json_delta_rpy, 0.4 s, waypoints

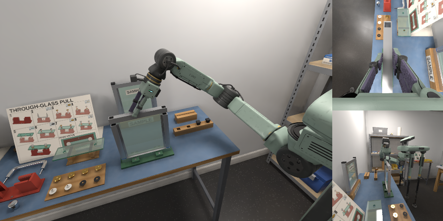R 657 457 282, 12 59 -80, 98 -19 0, 24. Base. Camera 87 570 616, 78 -35 -52, -45 -89 -8

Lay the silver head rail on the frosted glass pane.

{"arm": {"position": {"x": -1.7, "y": -0.5, "z": -3.2}, "grip": 0.00}, "base": {"forward": 0.0, "left": 0.1, "turn_left": 0.0}}
